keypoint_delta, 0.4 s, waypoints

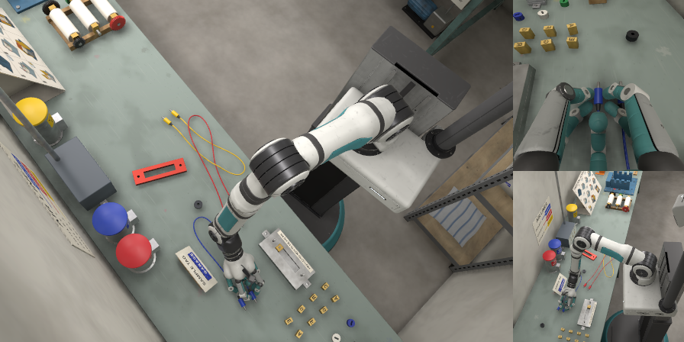R 186 1309 62, 40 65 -64, -78 62 14, 25, tips 0 -24 147, 23 -8 147, 12 12 145, 12 -17 93, -15 -8 146. Base. Camera 1323, 15 93 33, 99 -16 0

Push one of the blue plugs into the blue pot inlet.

R501502499503497500495503502t500500500i500500501m496511504r500500500l490509502 B500500500
